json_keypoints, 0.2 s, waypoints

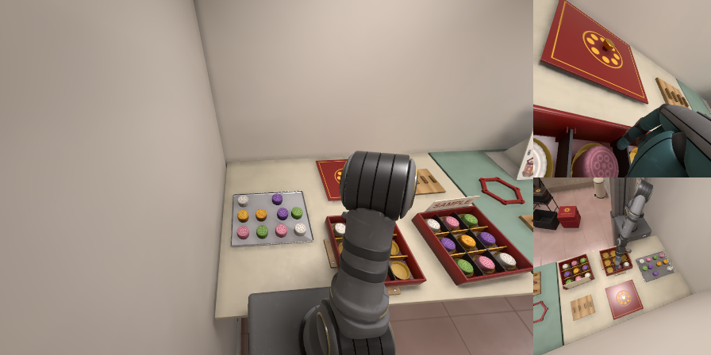R 384 -225 53, 0 0 -100, 76 -64 0, 28, tips 13 11 105, 13 66 106, 5 37 56. Base. Head -5 48. Camera 19 152 732, 67 -5 -74, -8 -100 0
{"arm": {"points": [384.1, -225.1, 172.5, 365.7, -209.5, 52.6, 402.4, -240.5, 52.5], "thumb": [12.8, 10.7, 104.8], "index": [12.5, 65.6, 105.6], "middle": [5.4, 37.0, 55.7]}, "base": [0.0, 0.0, 0.000], "head": [-0.081, 0.830]}

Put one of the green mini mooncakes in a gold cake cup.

{"arm": {"points": [391.4, -190.4, 205.4, 369.8, -175.5, 85.4, 413.0, -205.3, 85.4], "thumb": [12.8, 8.7, 104.8], "index": [12.6, 71.0, 105.6], "middle": [5.4, 36.9, 59.7]}, "head": [-0.083, 0.830]}
